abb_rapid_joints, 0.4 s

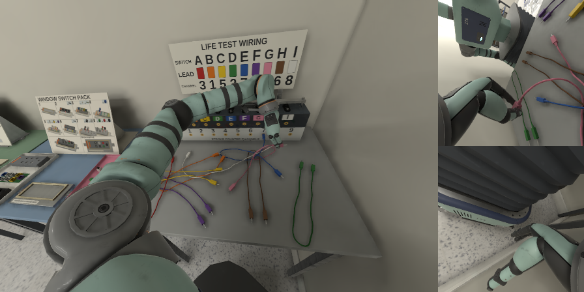R joints -16 13 -17 53 35 -22 -63, 57 -299 383, -21 -43 -88, 50 72 -47, 81, tips 13 -10 103, 18 89 104, 3 90 105. L joints 80 57 -60 74 -85 107 27, 537 174 978, 23 -33 -91, 81 58 -1, 2, tips 13 -29 104, 13 -49 105, 6 -38 53. Torso joints 219. Base. Head 41 37. Camera 138 57 1347, 51 52 -68, 65 -76 -10
T_ROB_R: MoveAbsJ [-15.5,13.5,-16.8,52.6,35.4,-21.8,-62.8], vmax, fine, tool0;
T_ROB_R: g_MoveTo 80.6;
T_ROB_R: Set_thumb [12.6,-10.4,103.3];
T_ROB_R: Set_index [17.8,89.0,104.3];
T_ROB_R: Set_middle [3.4,89.7,105.3];
T_ROB_L: MoveAbsJ [80.2,57.0,-60.4,73.8,-85.1,106.6,27.2], vmax, fine, tool0;
T_ROB_L: g_MoveTo 2.1;
T_ROB_L: Set_thumb [12.7,-28.5,104.4];
T_ROB_L: Set_index [13.3,-48.6,105.1];
T_ROB_L: Set_middle [5.9,-38.0,52.6];
Set_torso [219.2];
Set_base [0.0,0.0,0.0];
Set_head [40.8,36.7];

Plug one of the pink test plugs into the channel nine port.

T_ROB_R: MoveAbsJ [-15.7,13.5,-16.7,53.0,35.3,-22.0,-62.7], vmax, fine, tool0;
T_ROB_R: Set_thumb [12.6,-10.3,103.3];
T_ROB_R: Set_middle [3.4,89.6,105.3];
T_ROB_L: MoveAbsJ [75.8,57.1,-53.2,76.7,-86.6,93.9,48.1], vmax, fine, tool0;
T_ROB_L: g_MoveTo 0.0;
T_ROB_L: Set_thumb [13.7,-36.5,101.4];
T_ROB_L: Set_index [14.3,-41.5,103.1];
T_ROB_L: Set_middle [5.9,-38.1,52.6];
Set_base [0.0,-0.1,0.0];
